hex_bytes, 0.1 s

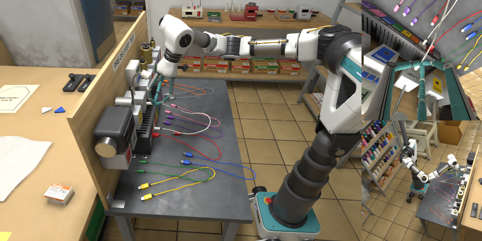R -102 531 749, -35 94 -1, 4 0 -100, 0, tips 0 -9 198, 5 3 200, -3 4 198. Base. Camera 740, 0 64 77, 100 -1 0

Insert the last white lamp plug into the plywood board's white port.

7D67F580B800800800FFF800800800800800800800800800800800800
